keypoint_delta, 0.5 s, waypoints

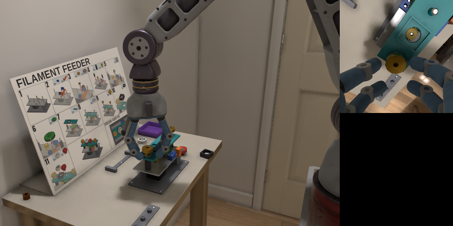R -54 381 702, 1 100 -5, 98 0 19, 37, tips 18 -27 146, 18 26 147, -18 22 146, -18 -22 146. Base. Camera 495, 0 37 93, 100 1 0

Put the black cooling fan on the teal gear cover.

R506477504495500499501500510t500499500i500502500m500505501r500494500 B500500500
